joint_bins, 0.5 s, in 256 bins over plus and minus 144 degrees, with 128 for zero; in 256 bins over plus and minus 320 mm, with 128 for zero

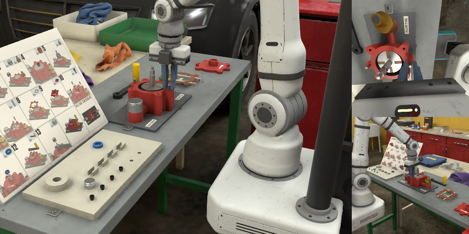R joints 19 2 129 0 49 68, 402 -114 74, 1 0 -100, -100 -5 -1, 13. Torso joints 441. Camera -94 989 558, 35 -83 -44, -92 -40 1

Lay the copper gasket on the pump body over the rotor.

136 130 122 128 133 120 98 128
